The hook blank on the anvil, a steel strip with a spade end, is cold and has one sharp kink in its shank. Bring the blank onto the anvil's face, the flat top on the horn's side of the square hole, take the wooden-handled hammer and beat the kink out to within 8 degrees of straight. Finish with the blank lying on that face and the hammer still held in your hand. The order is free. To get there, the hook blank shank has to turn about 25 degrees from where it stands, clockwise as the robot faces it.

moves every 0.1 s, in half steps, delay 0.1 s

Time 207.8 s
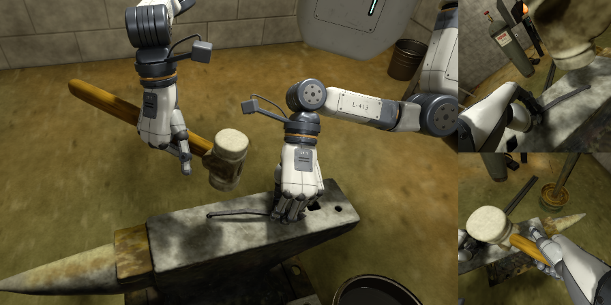C545 R488609357548585521458544421000t564596578i521534577m505530564r489529557l473533562e473570434 L529631340484598486493513599004t514464624i523445625m505445624r490457556l478458551e604597376

R565506467473500452500
R555612488497500497500
R525716523524500553500 Li498510496m500508497
R506596519511498526500
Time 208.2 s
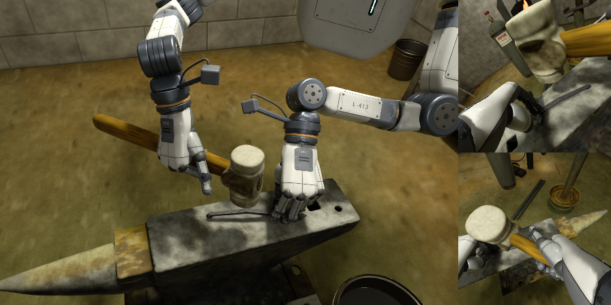C545 R498632354548585521457544422000t565597578i521532575m505530563r488529557l473533562e480579432 L529631340484598486493512599004t514464624i523445625m505445624r490457556l478458551e604597376

R494366487476498460500
R490396491483502468500e475476508
R504570505507498527500e513508481
R507650533525498542500
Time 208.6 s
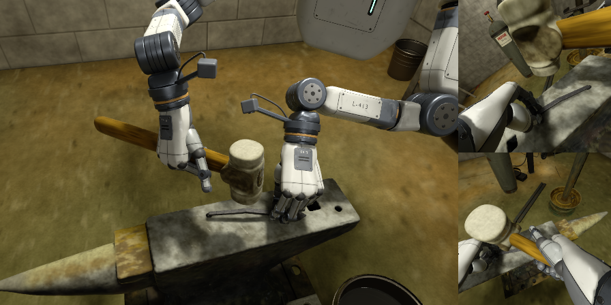C545 R498626353552584519459543420000t565596578i521533577m505530563r489529557l473533562e479578432 L529631340484598486493513599004t514464624i524445625m506445625r490457556l478458551e604597376

R498456501490500484500
R489360493479500456500 L498500501500500500500
R496486493494500502500
R508654525523496549500 Lt504479492m500508496
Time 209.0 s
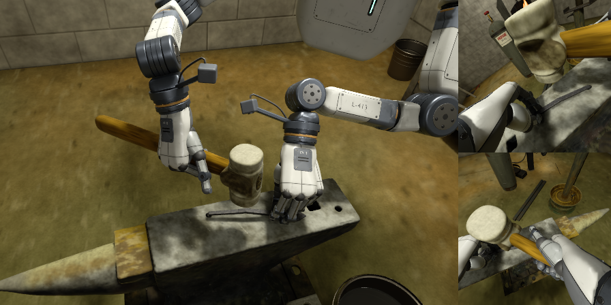C545 R498619352556581514461541418000t565596578i521532576m505530563r488529557l473533562e478577433 L529631341484598486493513599004t514464624i524445625m506445625r490457556l478458551e604597376

R504560518510498511500 L499502498499500498500
R489348485474500454500
R490420489487502479500e480478505
R507612515516498541500e525520473
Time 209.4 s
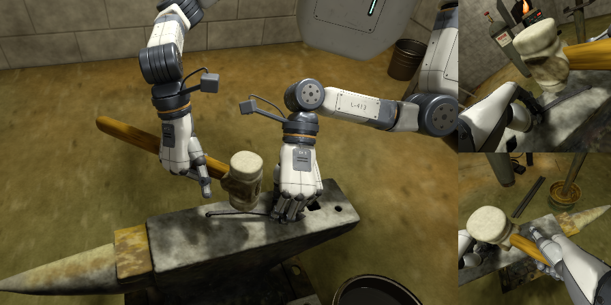C545 R498615351560579512463541417000t565596578i521532576m505530563r489529557l473533562e477576433 L529631340485598486493513599004t515464624i524445625m506445625r490457556l478458551e603597376

R508630529522498535500e523528486
R496404489481500468500e479482513
R489374493480500460500e471472514
R499524498499498515500e506504487
